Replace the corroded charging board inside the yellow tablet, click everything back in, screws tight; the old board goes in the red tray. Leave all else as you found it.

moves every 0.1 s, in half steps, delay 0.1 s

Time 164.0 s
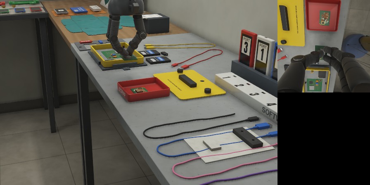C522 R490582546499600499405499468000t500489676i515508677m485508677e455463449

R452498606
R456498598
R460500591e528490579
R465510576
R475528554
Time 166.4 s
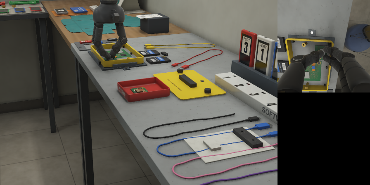C522 R475595581498600500405498468000t500489675i515508677m485508677e473465481

R496508501
R496506499
R499502498
R500502498500502500500
R501500496t500511495i500497499m500490496
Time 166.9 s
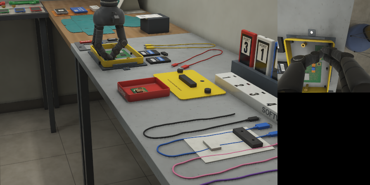C522 R475597581498600500405498468000t500490675i515502674m485509677e474466481

R503500497t500506497i500501500m500493497
R503498497t500507497i500499500m500492497
R499498498t500509496i500497499m500490496
R492498500t500512495i500495498m500488495
R486498505t500514493i500493497m500486493
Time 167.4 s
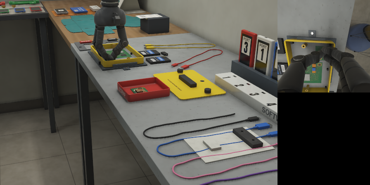C522 R476598581498600500405498469000t500491674i515504675m485510678e474467481

Rt500516492i500492496m500485493
Rt500518490i500491495m500483491
R496498499
R499498498i500492496m500483492
hold
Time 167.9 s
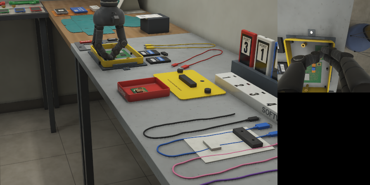C522 R475597581498600500405498469000t500490675i515501674m485510678e474466482

hold
Rt500516492i500494497m500485493
Rt500508496i500501500m500492496
Rt500498500i500509503m500501499
Rt500494502i500512504m500504500
Rt500494502
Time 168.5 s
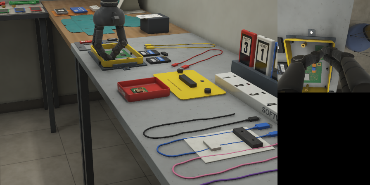C522 R475598581498600500405498469000t500490675i515504675m485510677e474466481

Rm500505502
Rt500499501i500506502m500505502
Rm500506502
R497494497i500505502
R497484497500500498500i500505502m500506502
R496474499i500505502
